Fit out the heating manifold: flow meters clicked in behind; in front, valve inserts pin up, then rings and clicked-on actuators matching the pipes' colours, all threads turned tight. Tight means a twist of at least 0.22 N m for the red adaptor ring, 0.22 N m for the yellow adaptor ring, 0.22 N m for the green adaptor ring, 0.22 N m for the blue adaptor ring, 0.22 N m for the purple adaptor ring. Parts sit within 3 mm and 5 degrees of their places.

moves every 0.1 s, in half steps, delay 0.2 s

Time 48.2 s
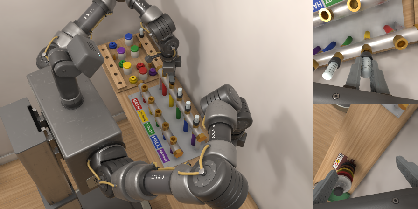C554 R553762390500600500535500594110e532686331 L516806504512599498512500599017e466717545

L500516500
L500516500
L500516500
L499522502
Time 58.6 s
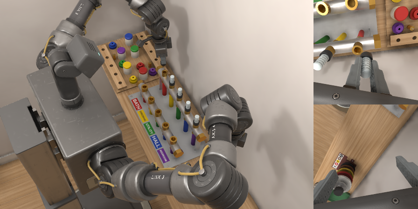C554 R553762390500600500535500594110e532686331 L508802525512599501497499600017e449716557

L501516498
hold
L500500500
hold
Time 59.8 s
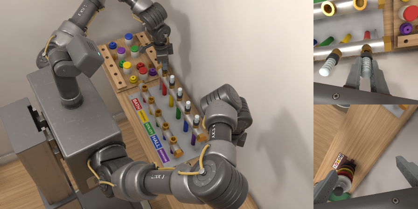C554 R553762390500600500535500594110e532686331 L508806522512599500498500600017e453719556

L500516500
L500516500
L498516499
R500500500 L500522500
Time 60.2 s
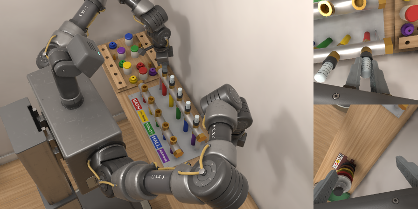C554 R553762390500600500535500594110e532686331 L509810522512599500498500600017e454721556

L500528500
hold
L498528499
hold
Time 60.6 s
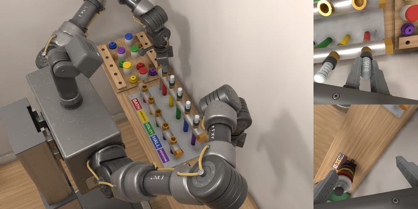C554 R553762390500600500535500594110e532686331 L509810522513599501498500600017e454722556

hold
L498518499
L498508499
L498502499
L498498499
L498496499
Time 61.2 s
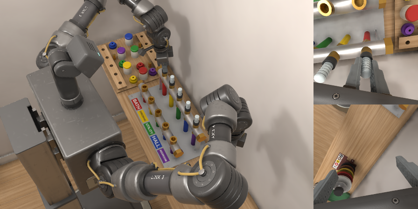C554 R553762390500600500535500594110e532686331 L509810522512599501498500600017e454722556

hold
hold
L498498499500500500500
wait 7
L498500499500500500512
hold
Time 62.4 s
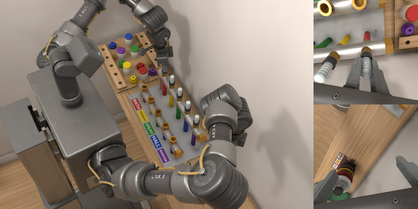C554 R553762390500600500535500594110e532686331 L509810522513599501498500600017e454722556

hold
hold
hold
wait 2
L500482500499500502500
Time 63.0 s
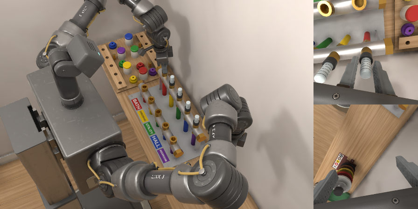C554 R553762390500600500535500594110e532686331 L508810522513599501498500600029e454722556

L500462500
L499444502
L497440507
L487460529499496502500e470460500
L477490556499492502497e458474510
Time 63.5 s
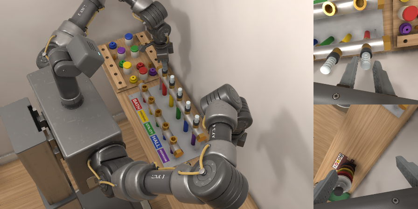C554 R553762390500600500535500594110e532686331 L508803522512599500498500600029e452718556

L467524584500486504500e456508526
L459550602499480506500e455536537
L456566609499478508500e457546538
L454572609500476509500e461550533
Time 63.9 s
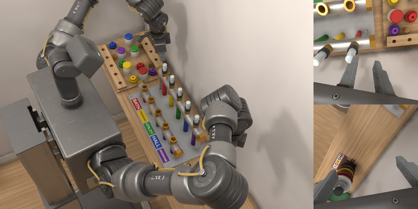C554 R553762390500600500535500594110e532686331 L504800532510599501492500600029e444714558

L459582598500476509500e473554527
L464592585499476508500e483558523
L472598562499480506500e497558516
L481598542500484504500
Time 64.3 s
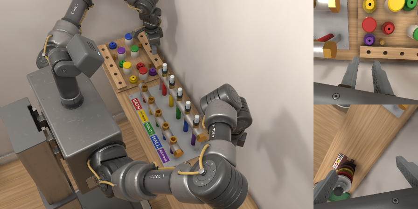C554 R553762391500600500535500594110e532686331 L495815554504600500475501597026e436724565

L491576520501492503500
L497548507502496501500
L500522500
L501506498500500500500
